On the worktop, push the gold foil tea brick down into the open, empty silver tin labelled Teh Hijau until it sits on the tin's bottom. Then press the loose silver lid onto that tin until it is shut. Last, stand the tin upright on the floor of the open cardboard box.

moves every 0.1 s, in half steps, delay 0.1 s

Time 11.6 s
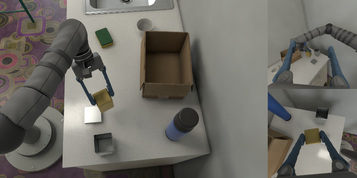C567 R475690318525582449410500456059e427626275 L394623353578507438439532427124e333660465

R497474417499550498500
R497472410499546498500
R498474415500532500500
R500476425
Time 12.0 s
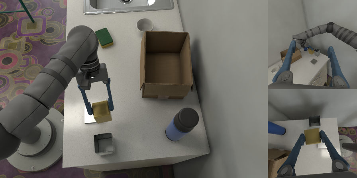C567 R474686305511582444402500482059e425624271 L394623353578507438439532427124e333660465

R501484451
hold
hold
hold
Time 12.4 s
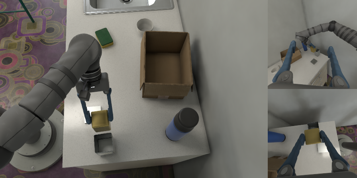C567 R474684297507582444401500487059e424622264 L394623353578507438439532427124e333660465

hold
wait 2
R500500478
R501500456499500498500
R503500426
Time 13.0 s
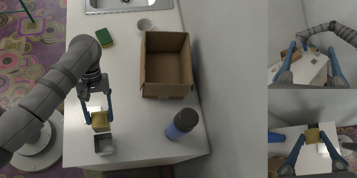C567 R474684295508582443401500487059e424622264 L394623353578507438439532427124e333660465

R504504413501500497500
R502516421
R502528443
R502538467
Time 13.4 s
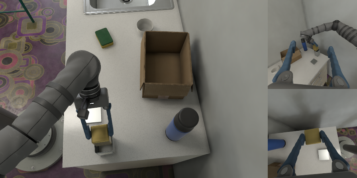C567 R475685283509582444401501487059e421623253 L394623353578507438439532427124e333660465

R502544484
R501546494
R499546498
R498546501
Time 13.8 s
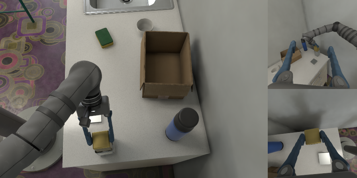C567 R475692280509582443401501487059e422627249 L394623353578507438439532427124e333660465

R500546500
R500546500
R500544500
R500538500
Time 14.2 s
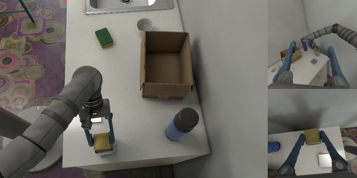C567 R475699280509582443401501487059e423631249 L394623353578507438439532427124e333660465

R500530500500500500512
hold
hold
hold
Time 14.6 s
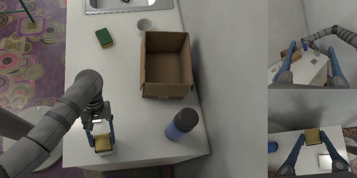C567 R475704280509582443401501487064e424634249 L394623353578507438439532427124e333660465

hold
hold
R499500498
R499494491
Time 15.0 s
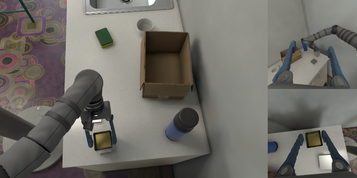C567 R475704280509582443401501487071e424634249 L394623353578507438439532427124e333660465

R500488483500500500460
R502488484500500500460
R500492490500500500460
R501496497500500500460
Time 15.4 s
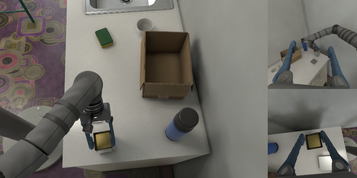C567 R475703278509582443401501487050e424634247 L394623353578507438439532427124e333660465

R499500498500500500464
R500500500
hold
hold
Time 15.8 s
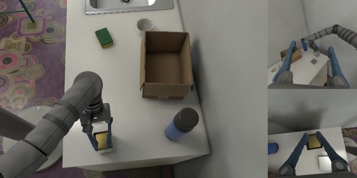C567 R475702278509582443401501487024e423634247 L394623353578507438439532427124e333660465

R500500500
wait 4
R499500503
R499500506
R498500511
R498502511
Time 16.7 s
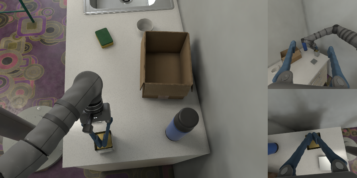C567 R475702278509582443401501487000e423634247 L394623353578507438439532427124e333660465

R498506511
R498510508
R501512504
R501514502
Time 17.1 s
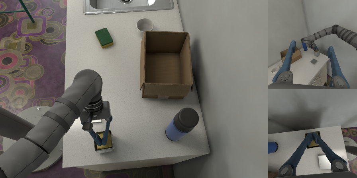C567 R475703280509582443401501487000e424634248 L394623353578507438439532427124e333660465

R500514500
R500516500
R500516500
R500516500
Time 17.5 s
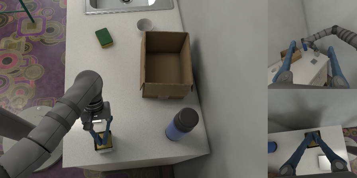C567 R475705280509582443401501487000e424635249 L394623353578507438439532427124e333660465

R500516500
R500516500
R500516500
R500516500
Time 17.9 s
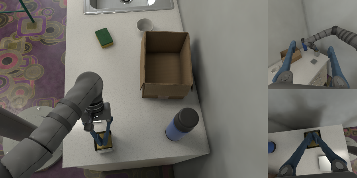C567 R475708280509582443401501487000e425637249 L394623353578507438439532427124e333660465

R500514500
R500514500
R500514500
R500516500
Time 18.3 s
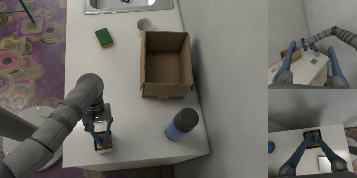C567 R475710280509582443401501487000e425638249 L394623353578507438439532427124e333660465

R500516500
R500500500
hold
hold
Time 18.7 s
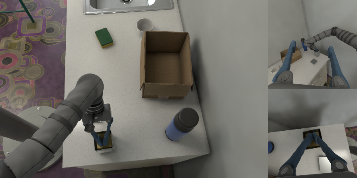C567 R475711280509582443401502487000e425639249 L394623353578507438439532427124e334660465

hold
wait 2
R496484505
R493470514500500500525
R482460541
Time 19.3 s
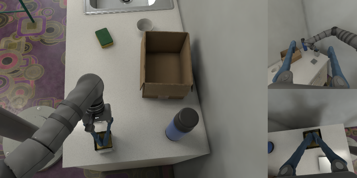C567 R475711280509582443401501487000e425638249 L394623353578507438439532427124e333660465

R471464571497502499540
R460480597493504500540
R455498612491506501540
R453518619489506502540
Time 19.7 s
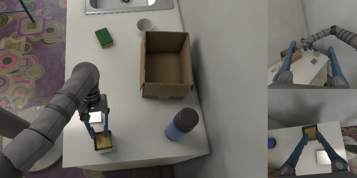C567 R471705289509581442401501487039e426634255 L394623353578507438439532427124e334660465

R450530619491506501540e518502623
R453542612490504500536
R456552600493504500500
R466556571
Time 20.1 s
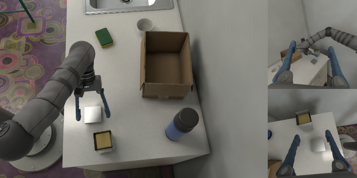C567 R463709308506578437400500490108e429634274 L394623353578507438439532427124e334660465

R479554543
R487538521
hold
hold
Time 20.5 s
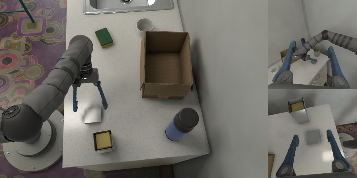C567 R459717317505576436400500492109e431640284 L394623353578507438439532427124e334660465

R500502500
hold
hold
hold
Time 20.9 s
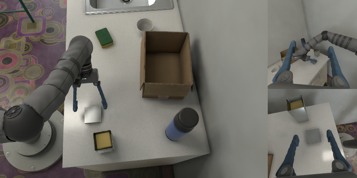C567 R459718317505577436400500491109e431641284 L394623353578507438439532427124e333660465

R501514494
R501530487500500500490
R500548483
R501558480500500500486
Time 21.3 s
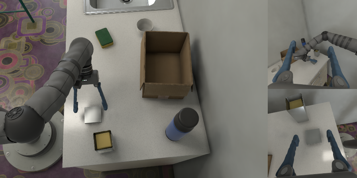C567 R459720316505577436400500491109e431642283 L394623353578507438439532427124e333660465

R500556483
R501550487500500500484
R500538493
R501528497
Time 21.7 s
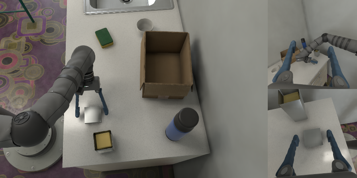C567 R459729313505577436400500492109e432647281 L394623353578507438439532427124e333660465

hold
hold
hold
R500500500500500500460
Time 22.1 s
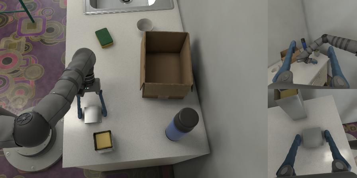C567 R459731313505577436400500492093e432650281 L394623353578507438439532427124e333660465

R500500500500500500460
R500500500500500500460
R500500500500500500490
R500500500500500500490
R500500500500500500490
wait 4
R500482500
R501460497
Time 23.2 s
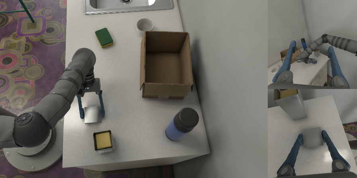C567 R459732313505577436400500492072e432650281 L394623353578507438439532427124e333660465

R505426489500498500500
R510402479500496500500
R519386463500492500500
R524380450500492500500
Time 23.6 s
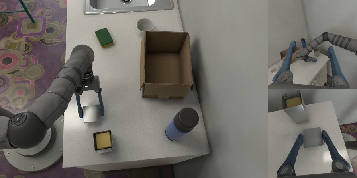C567 R460723312506577436400500490072e431643279 L394623353578507438439532427124e333660465

R531386435498492501500
R534400429498492501500
R530434434
R525466447
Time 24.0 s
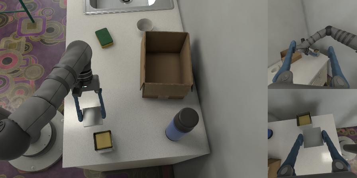C567 R464704303509577437401500486072e428630270 L394623353578507438439532427124e333660465

R516488467
hold
hold
hold
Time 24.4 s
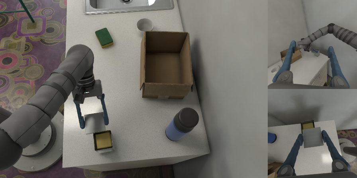C567 R467700296510577437401500484072e426627266 L394623353578507438439532427124e333660465

hold
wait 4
R505502487498500497500
R511502471496500493500
R520502450492500488500
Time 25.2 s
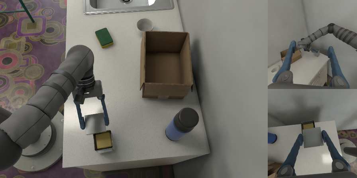C567 R468700295510576436401500484072e426627265 L394623353578507438439532427124e333660465

R524502440490500485500
R524504440490500485500
R522508447492500488500
R516510463
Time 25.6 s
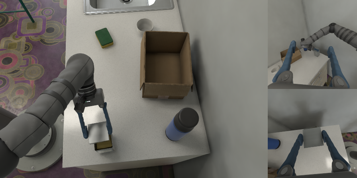C567 R472701286516572433401507484072e425627261 L394623353578507438439532427124e333660465

R510512479
R505516489
R504518495
R502518496
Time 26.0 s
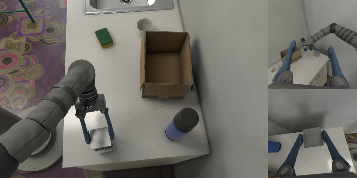C567 R473703283517571432402509484072e425628258 L394623353578507438439532427124e333660465

R503514498
R505508497
R507504496
R507502496
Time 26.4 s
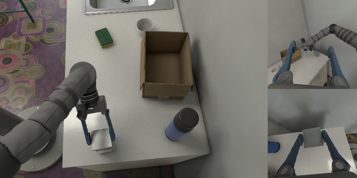C567 R474705282517571432402509484072e426630258 L394623353578507438439532427124e333660465

R507502496501500502500
R505504497504500507500
R503506498507500510500
R503508498509500513500
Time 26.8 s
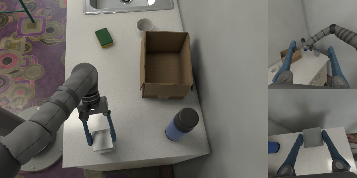C567 R475705282516572432401507484072e426630257 L394623353578507438439532427124e333660465

R502508499510500515500
R502508499
R500506500506500508500
hold
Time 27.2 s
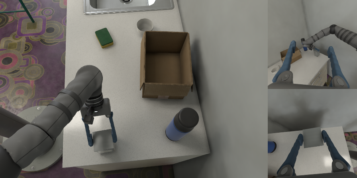C567 R475707281510576436401501485072e426632256 L394623353578507438439532427124e333660465

hold
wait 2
R502502499
R502504499
R500506500
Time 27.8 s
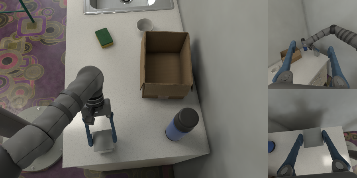C567 R475707281509577437401499485072e426632256 L394623353578507438439532427124e333660465

R500510500
R500512500
R500514500
R500514500
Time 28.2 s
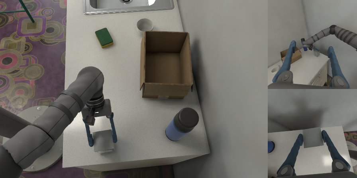C567 R475708281510577436401499485072e426633256 L394623353578507438439532427124e333660465

R500514500
R500518500
R499522498
R499524498
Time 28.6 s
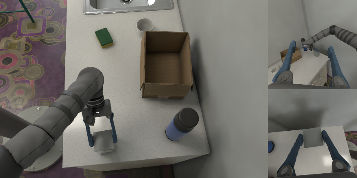C567 R475709281510576436401500485072e426633256 L394623353578507438439532427124e334660465

R499526498
R501528497
R501526497
R501526497
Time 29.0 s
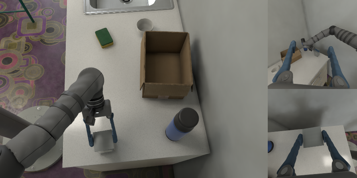C567 R475711282510576436401500484073e427634256 L394623353578507438439532427124e333660465

hold
hold
hold
R499508496
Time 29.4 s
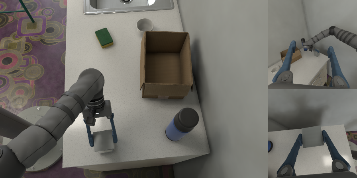C567 R475712282510577437401500484072e427635256 L394623353578507438439532427124e333660465

R499502496500500500512
R499500496
hold
hold
hold
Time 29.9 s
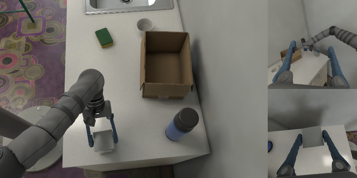C567 R475712281510577437401500484084e427635256 L394623353578507438439532427124e333660465

hold
R500498500
R498494501
R499490503
R498486504
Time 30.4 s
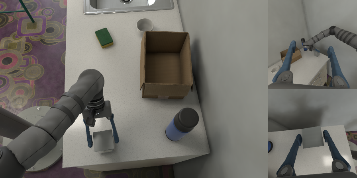C567 R475712281510577437401500485084e427635256 L394623353578507438439532427124e333660465

R498484504
hold
hold
hold
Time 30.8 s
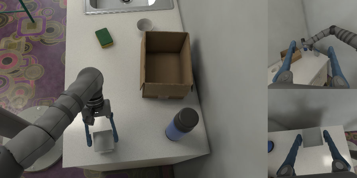C567 R475710282510577437401500484084e426634256 L394623353578507438439532427124e333660465

R500498500500500500460
R500498500500500500460
R500500500500500500460
R500500500500500500460
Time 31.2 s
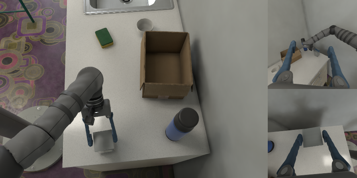C567 R475709282510577437401500484073e426633256 L394623353578507438439532427124e333660465

R500500500500500500490
R500500500500500500490
R500500500500500500490
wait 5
R500494500
R500484500
R502462503
R504438507
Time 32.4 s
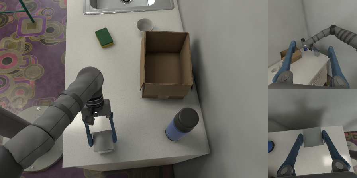C567 R475709282510577437401500484072e426633256 L394623353578507438439532427124e333660465

R513410515500498500500
R521390527500494500500
R534382542499480498500
R545382556499468498500
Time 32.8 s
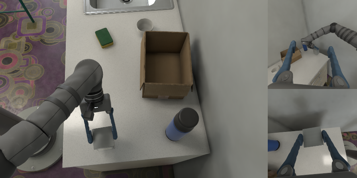C567 R476697284510577437401500483072e424626258 L394623353578507438439532427124e333660465

R553396563499456498500
R556410568500452500500
R557426570500448500500
R556438571500448500500
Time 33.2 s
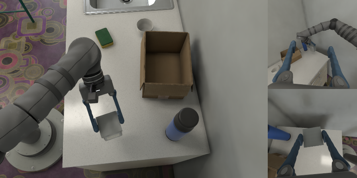C567 R484680293523577440407500464072e421617264 L394623353578507438439532427124e333660465

R554446569499448498500
R555450567499448498500
R553454568499448498500
R553458568502448499500
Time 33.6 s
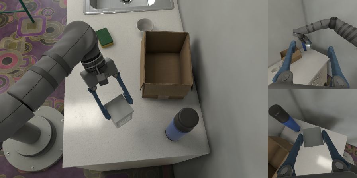C567 R493671304538577449420499440072e421614269 L394623353578507438439532427124e333660465

R554462569502448499500
R556466571502448499500
R557472573499448498500
R559476576499446498500
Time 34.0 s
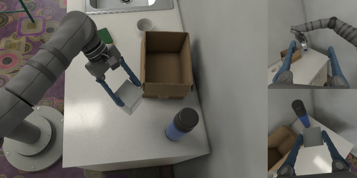C567 R501664315551577462440500420072e421614271 L394623353578507438439532427124e333660465

R561480579501446497500
R563484583502448499500
R569490591502448499500
R575496599502448499500
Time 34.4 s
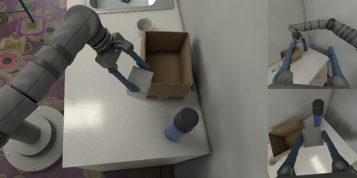C567 R511661327560577478466499406072e423617274 L394623353578507438439532427124e334660465

R581504605502454499500
R583508608501464497500
R572510596501476497500
R556510576
